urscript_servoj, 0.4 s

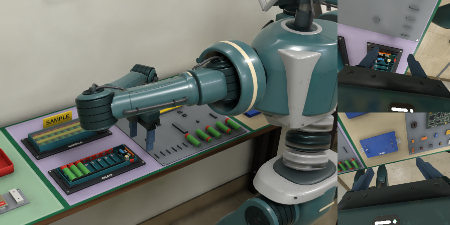R joints 101 82 -87 131 -79 101 -129, 313 -322 221, -1 -1 -100, -1 -100 1, 110. L joints 70 75 -89 133 -106 80 -31, 308 282 63, -1 0 -100, -100 1 1, 75. Torso joints 390. Base. Camera -739 1025 934, 67 -54 -52, -60 -80 5
servoj([1.7691, 1.4341, -1.5144, 2.2924, -1.3822, 1.7541, -2.2565]) # right
rq_move(0) # right
servoj([1.2184, 1.3155, -1.5516, 2.3227, -1.8555, 1.4048, -0.5478]) # left
rq_move(82) # left
set_torso([0.390])
set_base([0.000, 0.000, 0.0000])

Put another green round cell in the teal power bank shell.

servoj([1.7684, 1.4351, -1.5149, 2.2928, -1.3829, 1.7527, -2.2573]) # right
servoj([1.1869, 0.9123, -1.5566, 2.3673, -1.9351, 1.5371, -0.1173]) # left
set_base([0.000, 0.000, -0.0002])
